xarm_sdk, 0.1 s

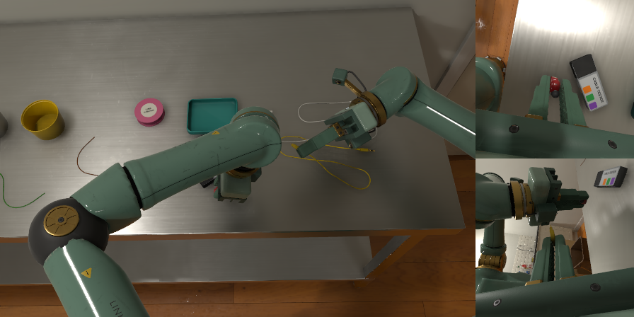R 527 66 115, -42 90 -11, 44 10 -89, 4. L 499 227 46, 3 33 -94, 100 -8 0, 14. Camera 178 182 811, 44 1 -90, -9 -99 -5
right.set_servo_cartesian([526.7, 66.0, 115.5, -96.9, -25.7, 27.8])
right.set_gripper_position(31)
left.set_servo_cartesian([499.0, 227.2, 46.3, 179.9, -19.4, 85.6])
left.set_gripper_position(110)

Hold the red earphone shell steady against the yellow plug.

right.set_servo_cartesian([566.2, 92.3, 104.7, -105.9, -25.4, 18.1])
right.set_gripper_position(0)
left.set_servo_cartesian([510.2, 222.0, 71.3, 180.6, -15.3, 98.4])
left.set_gripper_position(1)
